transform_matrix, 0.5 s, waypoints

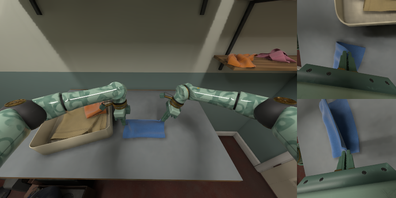R 533 -90 81, -8 42 -90, 99 -4 -11, 2. L 503 141 84, -12 -1 -99, 99 4 -12, 3. Base. Head 0 40. Camera 154 0 556, 77 0 -64, 0 -100 0
right matrix: 0.085 0.993 -0.082 0.533 0.906 -0.042 0.422 -0.090 0.415 -0.110 -0.903 0.081; gripper: 0.002
left matrix: -0.037 0.992 -0.118 0.503 0.999 0.036 -0.012 0.141 -0.008 -0.119 -0.993 0.084; gripper: 0.003
base: 0.000 0.000 0.000
head: 0.001 0.698

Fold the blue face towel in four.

right matrix: 0.137 0.973 -0.187 0.578 0.909 -0.049 0.413 -0.090 0.393 -0.227 -0.891 0.032; gripper: 0.000
left matrix: -0.038 0.970 -0.238 0.542 0.999 0.037 -0.009 0.142 0.000 -0.238 -0.971 0.034; gripper: 0.000
